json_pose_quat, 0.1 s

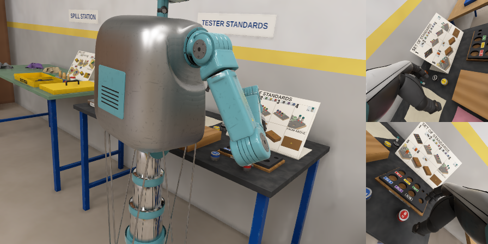R 363 -213 150, 0 0 -100, 100 9 0, 70, tips 15 4 125, 21 90 126, 4 89 125. L 509 266 252, -1 0 -100, -91 41 1, 70, tips 15 -5 125, 21 -89 125, 4 -89 125. Base. Camera -599 -841 548, 64 71 -30, 76 -65 8
{"right": {"position": [0.363, -0.213, 0.150], "rotation": [0.000, 0.673, 0.740, 0.001], "gripper": 0.070, "thumb": [0.015, 0.004, 0.125], "index": [0.021, 0.090, 0.126], "middle": [0.004, 0.089, 0.125]}, "left": {"position": [0.509, 0.266, 0.252], "rotation": [0.004, 0.544, -0.839, -0.001], "gripper": 0.070, "thumb": [0.015, -0.005, 0.125], "index": [0.021, -0.089, 0.125], "middle": [0.004, -0.089, 0.125]}, "base": [0.000, 0.000, 0.000]}

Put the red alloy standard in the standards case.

{"right": {"position": [0.362, -0.198, 0.142], "rotation": [0.000, 0.670, 0.742, 0.000], "gripper": 0.071, "index": [0.021, 0.089, 0.126]}, "left": {"position": [0.529, 0.294, 0.259], "rotation": [0.000, 0.522, -0.853, -0.003], "thumb": [0.015, -0.004, 0.125], "index": [0.021, -0.089, 0.126], "middle": [0.004, -0.090, 0.125]}}
